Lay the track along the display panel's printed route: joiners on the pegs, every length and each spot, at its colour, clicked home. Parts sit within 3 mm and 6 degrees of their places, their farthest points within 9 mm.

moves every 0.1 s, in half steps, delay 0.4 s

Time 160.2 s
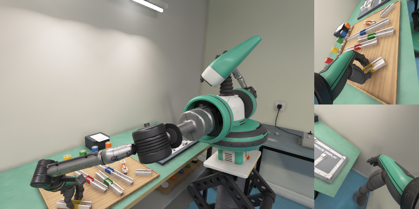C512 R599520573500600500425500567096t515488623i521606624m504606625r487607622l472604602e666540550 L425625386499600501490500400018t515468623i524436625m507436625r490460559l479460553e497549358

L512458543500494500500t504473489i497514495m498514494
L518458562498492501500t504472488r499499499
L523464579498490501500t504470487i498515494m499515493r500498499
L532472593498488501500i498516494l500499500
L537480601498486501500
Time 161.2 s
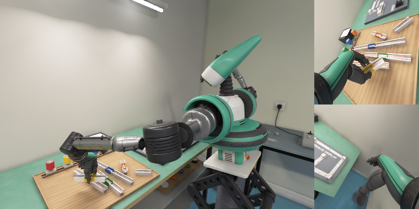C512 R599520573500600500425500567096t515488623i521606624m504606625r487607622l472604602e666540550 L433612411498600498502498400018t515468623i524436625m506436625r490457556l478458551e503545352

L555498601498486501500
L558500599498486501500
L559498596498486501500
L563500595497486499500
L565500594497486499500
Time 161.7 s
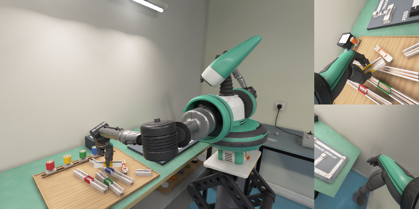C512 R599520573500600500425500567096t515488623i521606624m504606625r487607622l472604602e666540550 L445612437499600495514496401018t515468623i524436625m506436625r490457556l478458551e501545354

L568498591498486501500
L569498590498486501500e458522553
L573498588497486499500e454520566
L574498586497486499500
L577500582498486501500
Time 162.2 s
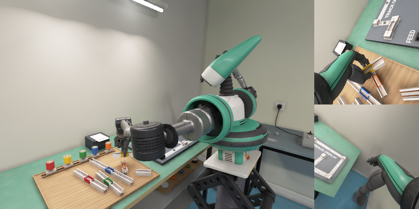C512 R599520573500600500425500567096t515488623i521606624m504606625r487607622l472604602e666540550 L461612461499600493525493403018t515468623i524436625m506436625r490457556l478458551e494549361

L579500581498486501500
L581500581498486501500
L583500580497486499500
L585498576497486499500e478522614
L586498574497486499500e486518617
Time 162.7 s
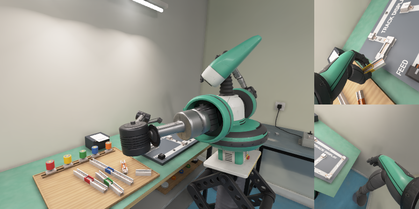C512 R599520573500600500425500567096t515488623i521606624m504606625r487607622l472604602e666540550 L480612483500600491536491407018t515468623i524436625m506436625r490457556l478458551e483555377

L587498571498486501500e496516622
L591500569498486501500e508518623
L592498567498486501500e518516623
L595498563499486498500e530518620
L596500561499486498500e539516616
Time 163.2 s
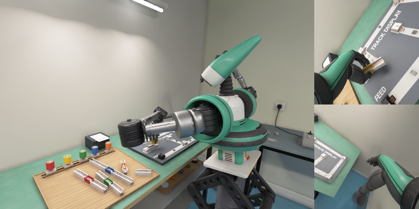C512 R599520573500600500425500567096t515488623i521606624m504606625r487607622l472604602e666540550 L501612502503599488547488413018t515468623i524436625m506436625r490457556l478458551e476561405

L598500560497486499500e549510614
L599498557497486499500e559506610
L600498555497486499500e566506602
L601500552500486500500e574508594
L602500549500486500500e578502588
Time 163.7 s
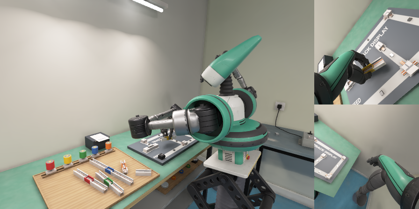C512 R599520573500600500425500567096t515488623i521606624m504606625r487607622l472604602e666540550 L525612518505599487558486420018t515468623i524436625m506436625r490457556l478458551e481566435

L595498544499486498500e574480579
L583498536499488498500t504469486i497516495m499516492e566460567
L567500530499490498500e557460551
L552506519499492498500e546482535
L533510512
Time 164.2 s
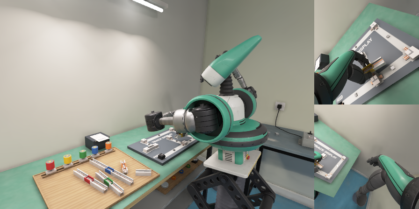C512 R599520573500600500425500567096t515488623i521606624m504606625r487607622l472604602e666540550 L551612532508599485568484428018t515468623i524436625m506436625r490457556l478458551e499567461

L516508506500498500500
L505506502
L500504500
hold
L500500500
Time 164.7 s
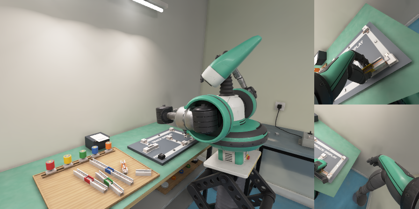C512 R599520573500600500425500567096t515488623i521606624m504606625r487607622l472604602e666540550 L565613537510598485572482433017t515468623i523435625m506436624r490457556l478458551e512561473

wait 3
L497500497504498498500
L496502495506498499500
L496512495503500501500
L500518500497500503500
L503516503495500504500
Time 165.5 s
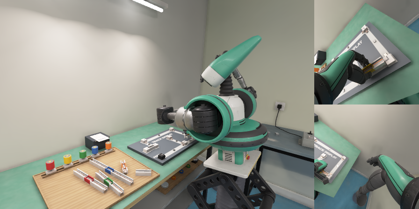C512 R599520573500600500425500567096t515488623i521606624m504606625r487607622l472604602e666540550 L566614538510598485572482433017t515468623i523435625m506436624r490457556l478458551e513562473

L506510504495500504500
L503506503498500501500
L501504502503500497500
L497506499510500493500
L498508496511500491500
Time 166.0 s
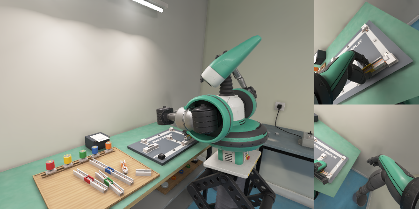C512 R599520573500600500425500567096t515488623i521606624m504606625r487607622l472604602e666540550 L565617537509599485573484434017t515468623i523435625m506436624r490457556l478458551e513563473

L498514494509500492500
L499514494508500494500e484522483
L505512491509500500500e495524489
L509508490509500507500t503470487i499516495m499515493e505522496
L510508489513500514500e513522499
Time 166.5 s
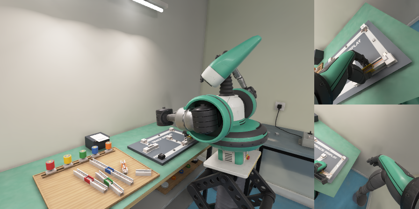C512 R599520572500600500425500567096t515488623i521606624m504606625r487607622l472604602e666540550 L565619538512599489573484433017t515468623i523436625m506436624r490457556l478458551e512565472

L508508492514500518500e515526500
L507506495510500513500e513520499
hold
Lt502471487i497515494
L505502496500500500500
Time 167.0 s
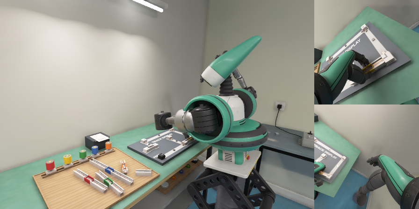C512 R599520573500600500425500567096t515488623i521606624m504606625r487607622l472604602e666540550 L566621536509600498573492432018t515468623i524436625m506436624r490457556l478458551e511570470

Lt502472488
L504500494t503471487i499516495m500516493
Lt501485495i500509498m500509497
Lt500501500i500501500m500501500
Li499499500m499500500
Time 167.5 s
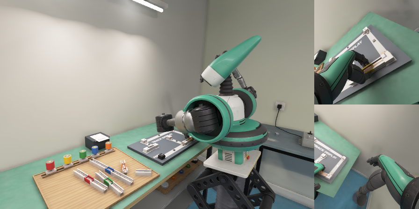C512 R599520573500600500425500567096t515488623i521606624m504606625r487607622l472604602e666540550 L566622537503600503573500432018t515468623i523435625m506435624r490457556l478458551e512572470

Lt500502500i499499500m500499500
Lt500502500i499499500m500499500
Lt500503500i500499499m500499499
hold
Li500500499
L500496500
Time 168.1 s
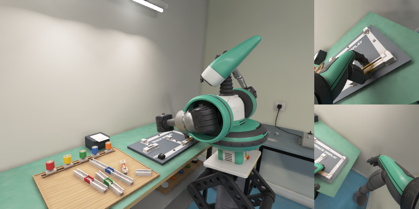C512 R599520573500600500425500567096t515488623i521606624m504606625r487607622l472604602e666540550 L566622536503600503573500432022t515469623i523432626m506432625r490457556l478458551e512572470

L497492503e501506497
L498486505e501510497
L497478503i500501500e501510497
L502476499t500503501i500502501m500501501r500501502l500500502e502506499
L505478496498500501500r500502506l501502505
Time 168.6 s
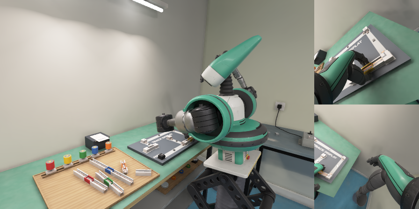C512 R599520573500600500425500567096t515488623i521606624m504606625r487607622l472604602e666540550 L567622536503600503573500432027t515472623i523430625m506430624r490457556l478458551e512572470

L512488488496500502500t500503501r500502504l501504505
L517494484497498503500i501500500m501500500r500502506l501502505
L519502483497496503500r500501505l500500503
L514508487l500500503
L508512494
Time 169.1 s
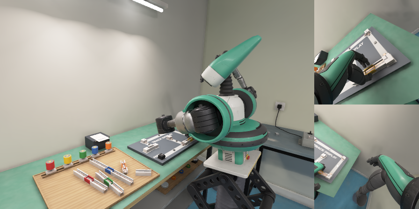C512 R599520573500600500425500567096t515488623i521606624m504606625r487607622l472604602e666540550 L567618536503600502573499432027t515474624i523431626m506431625r490458558l478458553e513574469

L503516497r500500501
L501520497
L501524497
L503528497m500499501
L505536496
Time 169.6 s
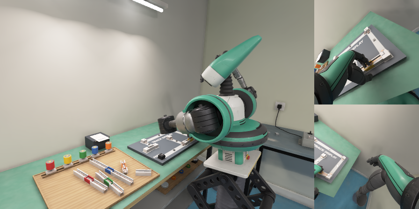C512 R599520573500600500425500567096t515488623i521606624m504606625r487607622l472604602e666540550 L570618533501600500575499434028t515475624i524432626m507432625r490460565l478461559e516575471

L506542493e506530489
L508544492m500498503e507536486
L508544492e507534486
L508542492
R501502506 L500502504500500500500t500501500i500502500m500499503
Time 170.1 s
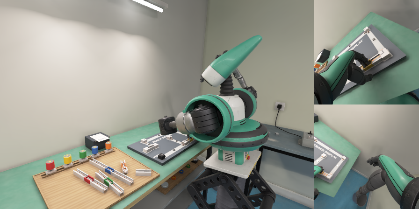C512 R599520572500600500425500567096t515488623i521606624m504606625r487607622l472604602e666540550 L570620533500600503575502434029t515475624i524431625m506432623r490460566l478461559e517576470

hold
hold
R500498500 Lt500501500
Li500499500
L500506500497500497500t500499500i500501500m500499501
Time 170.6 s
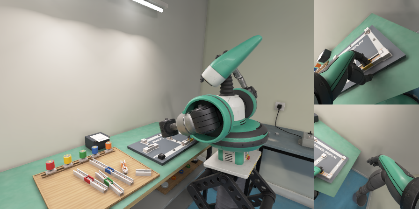C512 R599520572500600500425500567096t515488623i521606624m504606625r487607622l472604602e666540550 L571620533497600505575506434031t515475624i524428626m506429625r490460566l478461559e518579470

L496506500491500493500t500499500
L493506499486502489500
L493502499489502490500
L495498498493500494500
L494490496m500499500
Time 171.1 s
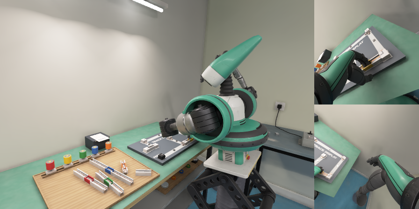C512 R599520572500600500425500567096t515488623i521606624m504606625r487607622l472604602e666540550 L571620533497600506575506434031t515476624i524430625m506431626r490460566l478461559e518579470

L493478494t500502500i500499500m500497500e492488501
L484470489499494498500t500504500i500497500m500496499e481474502
L474470481500490500500m500497499e471466499
L458478468500486500500t500502500m500499499e457462492
L444486457500482500500e448468481
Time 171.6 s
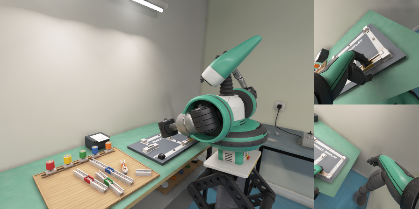C512 R599521573500600500425500567096t515488623i521606624m504606625r487607622l472604602e666540550 L570619533502600499575498434030t515475624i524431625m506431627r490460566l478461559e517579469

L427494447498476501500e437462471
L418498437498472501500e432448464
L412500433498470501500e430434459
L411498432498470501500e432428453
L411498432498470501500e438424448
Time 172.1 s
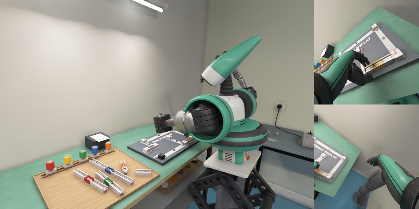C512 R599521573500600500425500567096t515488623i521606624m504606625r487607622l472604602e666540550 L562613527503600500581497441036t515479624i524428626m506428625r490460566l478461559e508571467

L411500432498470501500e445420443
L410500432498470501500e451416438
L410500432498470501500e458420433
L411498432497468499500e460444423
L411498432497468499500e463472416
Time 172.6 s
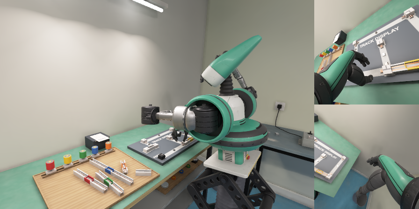C512 R599521573500600500425500567096t515488623i521606624m504606625r487607622l472604602e667540550 L541613510503600500593498462036t515479624i524428626m506428625r490460566l478461559e491556456

L411500432498470501500
L413500431496470502500
L413500431498470501500
L413500431498470501500e486496402
L411500432499470503500e492496401
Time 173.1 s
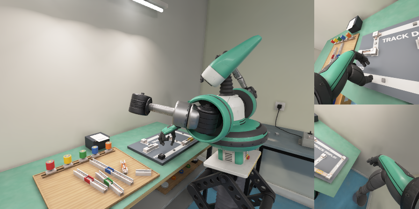C512 R599520573500600500425500567096t515488623i521606624m504606625r487607622l472604602e666540550 L518613494503600500599497488036t515479624i524428626m506428625r490460566l478461559e480540438

L411498432499470503500e499498402
L413500431498470501500e505504406
L414500433498470501500e510506413
L412500433499470503500e514508417
L412500433499470503500e518510420
